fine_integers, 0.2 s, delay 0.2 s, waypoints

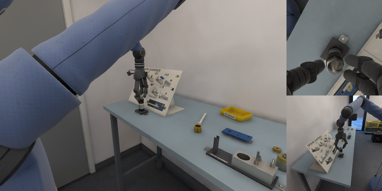R 738 132 117, -1 0 -100, 91 43 -1, 34, tips 0 -29 177, 15 28 178, -15 28 178. Base. Camera 141 -574 389, 63 72 -28, 74 -67 -3
73843,13193,11669,-16831,-26500,95,3426,0,-2856,17665,1517,2817,17799,-1517,2822,17799,0,0,0

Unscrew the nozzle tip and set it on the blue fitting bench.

73805,13109,11442,-16810,-26509,69,3047,0,-2598,17617,1517,2451,17775,-1517,2456,17775,-67,-10,1
